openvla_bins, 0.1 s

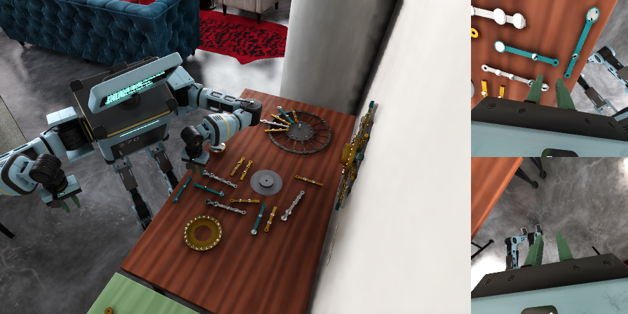R -582 177 1085, 0 68 74, -83 42 -38, 26. L -167 64 1342, 1 68 74, -93 -26 25, 26. Base. Camera 1120, 0 -67 -74

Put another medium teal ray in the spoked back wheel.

128 128 128 128 128 128 60 113 136 123 128 130 130 60 128 128 128
